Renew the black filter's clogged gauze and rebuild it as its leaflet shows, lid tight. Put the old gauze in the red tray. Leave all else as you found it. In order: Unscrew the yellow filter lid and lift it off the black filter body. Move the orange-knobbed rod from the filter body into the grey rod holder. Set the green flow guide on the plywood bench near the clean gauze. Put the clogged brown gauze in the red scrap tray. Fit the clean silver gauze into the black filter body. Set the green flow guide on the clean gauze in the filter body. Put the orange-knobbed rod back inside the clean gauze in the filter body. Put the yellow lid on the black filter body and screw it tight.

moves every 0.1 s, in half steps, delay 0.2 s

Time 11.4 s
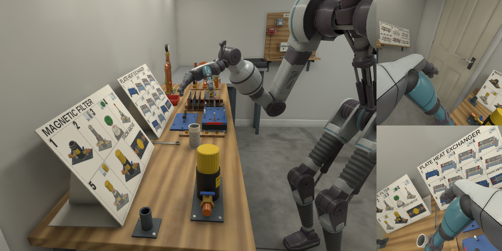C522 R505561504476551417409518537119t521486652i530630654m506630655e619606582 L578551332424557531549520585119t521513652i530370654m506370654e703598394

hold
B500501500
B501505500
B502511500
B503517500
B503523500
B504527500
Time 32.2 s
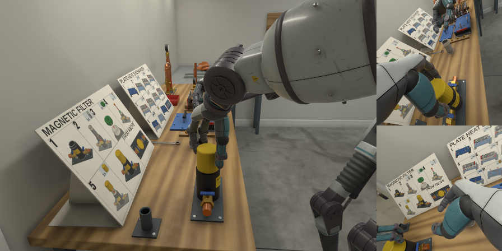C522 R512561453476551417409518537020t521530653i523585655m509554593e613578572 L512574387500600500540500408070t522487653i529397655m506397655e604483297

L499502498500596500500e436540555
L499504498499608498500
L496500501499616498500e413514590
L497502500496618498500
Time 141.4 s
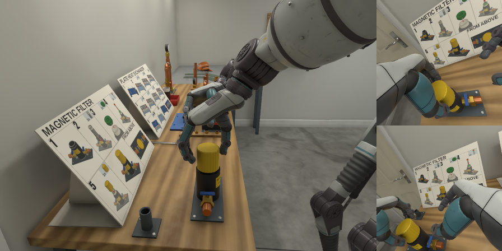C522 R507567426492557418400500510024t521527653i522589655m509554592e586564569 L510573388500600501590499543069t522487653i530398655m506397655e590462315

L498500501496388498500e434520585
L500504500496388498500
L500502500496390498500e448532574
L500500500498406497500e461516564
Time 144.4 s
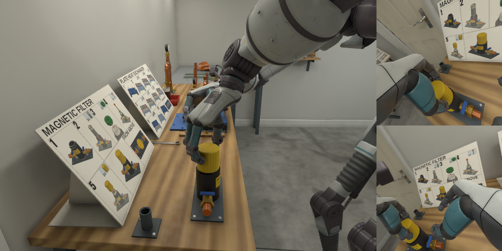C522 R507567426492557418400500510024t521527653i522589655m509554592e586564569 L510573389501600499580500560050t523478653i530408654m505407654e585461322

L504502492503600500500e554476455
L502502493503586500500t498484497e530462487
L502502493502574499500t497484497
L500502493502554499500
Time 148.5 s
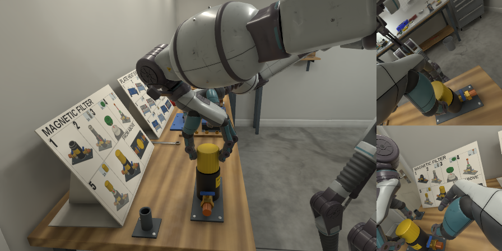C522 R507568426492557418400500510024t521527653i522589655m509554592e586564569 L511574386500600500400500503055t520481653i530407655m505405654e572491334

L502498499500418500500t501506500m500494500e530510450
L503502498502398499500t501503500e546510428
L502498499503388500500
L503498500501386502500e570498407
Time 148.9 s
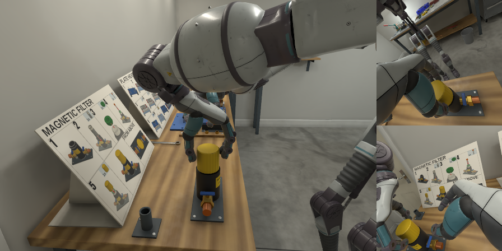C522 R507568426492557418400500510024t521527653i522589655m509554592e586564569 L512574387500600498410499457068t521487653i530398655m505398654e578492325

L501498502501386502500e579484408
L501496502504388502500
L500498503504394502500m501500500e576470425
L500500503502400503500
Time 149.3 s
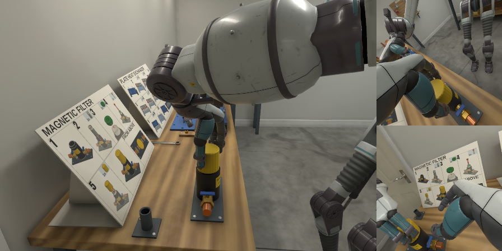C522 R507567426492557418400500510024t521527653i522589655m509554592e586564569 L512574387501600498469498405069t521487653i530398655m505398654e592490307

L500498503502412503500e550436463
L500496503502428503500
L500496503502438503500
L500500503501442502500e501402522
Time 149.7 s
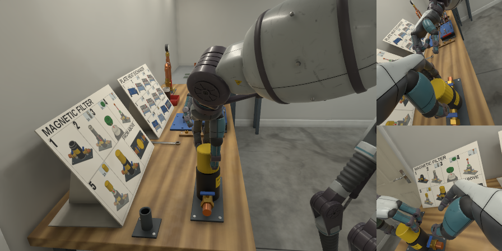C522 R507567426492557418400500510024t521527653i522589655m509554592e586564569 L512574387501600499535498406069t521487653i530398655m506398654e602478300

L500500503500454503500
L498496501500468503500
L501502502500478500500
L499500498500480500500
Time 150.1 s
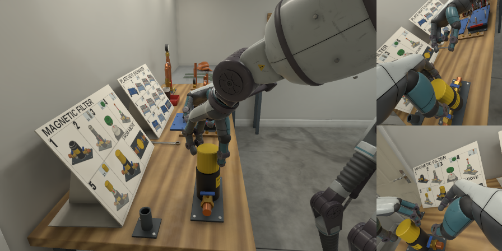C522 R507567425492557418400500510024t521527653i522589655m509554592e586564569 L511574388501600499564499423069t521487653i530398655m506398654e601463304

L500500500498480501500
L500498500498480501500e478416571
L501498502498482501500e488448547
L501502502500482500500
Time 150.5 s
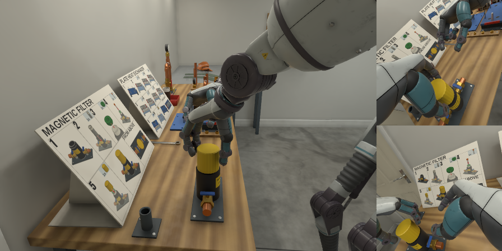C522 R507568425492557418400500510024t521527653i522589655m509554592e586564569 L511574388500600500576500435069t521487653i530398655m506398654e598449313

L499500498500480500500
L499500498500478500500
L498500497500478500500
L498498501500468500500e513548460
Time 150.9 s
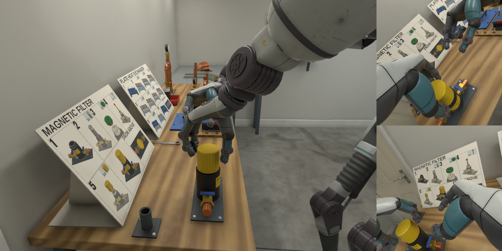C522 R507567426492557418400500510024t521527653i522589655m509554592e586564569 L512574389500600500584500445069t521487653i530398655m506398654e597445317

L498500504500446500500
L497500502498428501500e495562476
L496500501498414501500e473544508
L494498502498400501500e452524539
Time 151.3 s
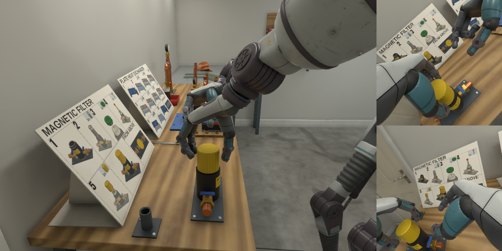C522 R507567426492557418400500510024t521527653i522589655m509554592e586564569 L511574389501600500597499475069t521487653i530398655m506398654e599459308

L495500504498390501500e436518561
L498504504498388501500e426514578
L497500502497388500500
L498502501496386498500e429520588
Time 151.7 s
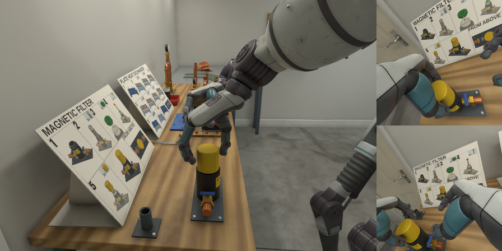C522 R507568425492557418400500510024t521527653i522589655m509554592e586564569 L510574388500600501593499536069t521487653i530398655m506398654e592463313

L499502498496386498500
L498502501496386498500e443530580
L501504502498400497500e454520572
L500500503498420497500
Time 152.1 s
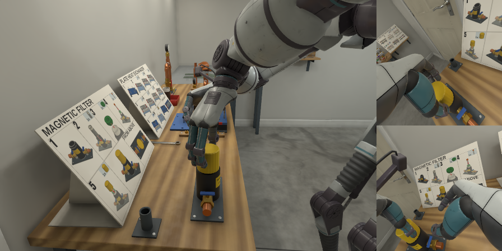C522 R507567426492557418400500510024t521527653i522589655m509554592e586564569 L509573388499600501538500592069t521487653i530398655m506398654e578468329

L503500500498448497500
L503504500500476497500
hold
hold
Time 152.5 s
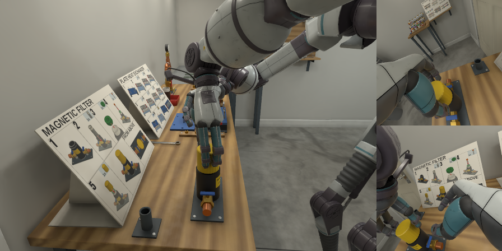C522 R507568426492557418400500510024t521527653i522589655m509554592e586564569 L510574388499600499479500598069t521487653i530398655m506398654e572473339

hold
hold
Lt500498500i500502500m500502500
Lt500494500i500506500m500506500
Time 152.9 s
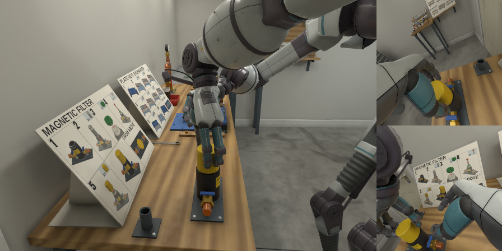C522 R507567426492557418400500510024t521527653i522589655m509554592e586564569 L509574388500600500478500598069t521487653i530398655m506398654e572473339

Lt500491500i500509500m500509500
Lt500489500i500511500m500510500
Lt500489500i500511500
Lt500502500i500501500m500499500
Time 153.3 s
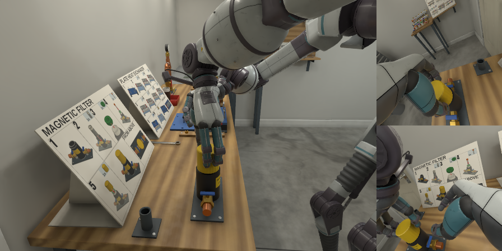C522 R507567426492557418400500510024t521527653i522589655m509554592e586564569 L509574388500600500478500598059t521482653i530403655m506403655e572473339

Lt501487498i500508498m500505498
Lt502472494i499517496m500511497
L501500502500506500500t503462490i499524494m500515496
L501498502500528500500e505484496
L501500502500554500500t503462489i500526494m500517496
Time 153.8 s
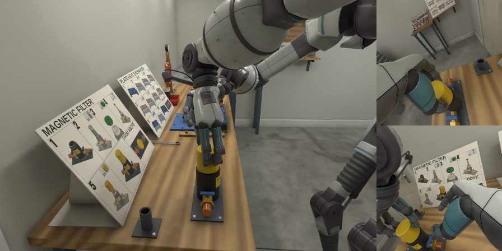C522 R507568426492557418400500510024t521527653i522589655m509554592e586564569 L509574388500600500478500598050t521477653i530409654m506405654e572473339

L501500502500584500500e528462464
L503500500500606500500m501516496
L503500500500616500500e553460430
L504500499500618500500e563470418
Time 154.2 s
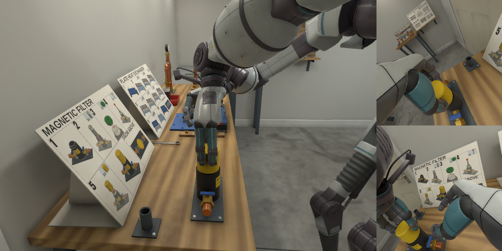C522 R507567426492557418400500510024t521527653i522589655m509554592e586564569 L509574388500600500514500599049t522477653i530410655m505406655e574468335

L503500498503618500500t501463490i499523494m501514496e573476410
L505500496503618500500e579482408
L505500494503616500500t500464490i499521494m500513496e576490418
L504500492503612500500t499466491i499520495m500512497e566482438
